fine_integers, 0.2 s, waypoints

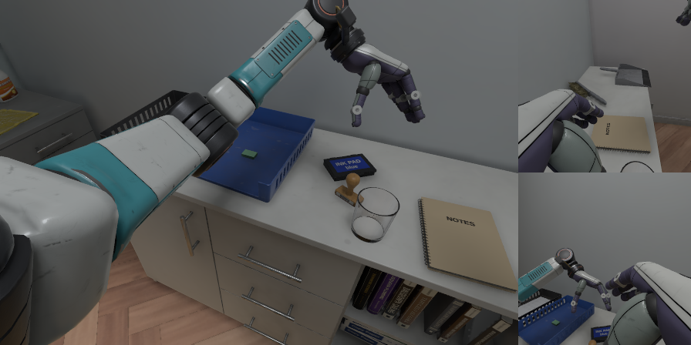R 511 -6 371, -15 75 -64, 82 45 34, 93, tips 15 -10 122, 21 103 119, 4 105 123, -13 105 119, -28 101 98. L 625 194 243, -37 -45 -81, -74 67 -3, 93, tips 15 10 122, 21 -103 119, 4 -105 123, -13 -106 120, -28 -101 99. Camera 133 58 490, 56 52 -64, 68 -73 0
51134,-604,37138,-10872,-22068,-9108,9310,1482,-971,12204,2128,10338,11906,393,10506,12291,-1256,10535,11947,-2837,10149,9843,62485,19370,24265,10221,-23495,3725,9310,1486,1041,12198,2085,-10326,11908,357,-10494,12341,-1257,-10589,11952,-2812,-10096,9873

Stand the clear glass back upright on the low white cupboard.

done
